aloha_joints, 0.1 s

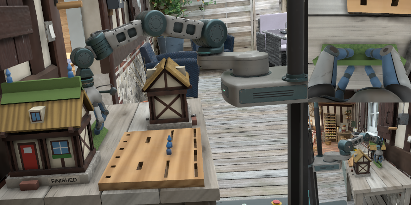R joints 28 -58 68 47 1 65 -15, 673 181 55, 1 0 -100, 72 69 1, 48, tips 0 -33 157, 33 0 157, 0 33 157, -33 0 157. Torso joints 586. Base. Camera 337 1417 460, 8 -96 -25, -99 -5 -10
[0.493, -1.005, 1.186, 0.816, 0.010, 1.132, -0.265, 0.30, 0.000, -0.033, 0.157, 0.033, 0.000, 0.157, 0.000, 0.033, 0.157, -0.033, 0.000, 0.157, 0.586, 0.000, 0.000, 0.000]

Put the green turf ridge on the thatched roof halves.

[0.494, -1.005, 1.185, 0.817, 0.010, 1.132, -0.265, 0.23, 0.000, -0.024, 0.157, 0.024, 0.000, 0.157, 0.000, 0.025, 0.157, -0.024, 0.000, 0.157, 0.586, 0.000, 0.000, 0.000]
